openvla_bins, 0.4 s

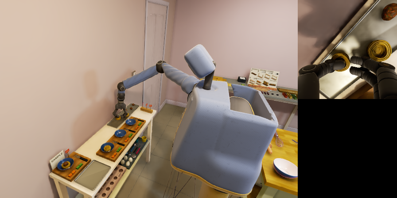R -307 195 1724, -12 90 43, 95 -3 32, 12, tips 0 -18 159, 15 17 160, -15 16 160. Base. Camera 994, 5 -89 -46

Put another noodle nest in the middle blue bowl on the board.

128 128 128 128 128 128 3 128 133 128 128 124 128 128 124 128 128 128 128
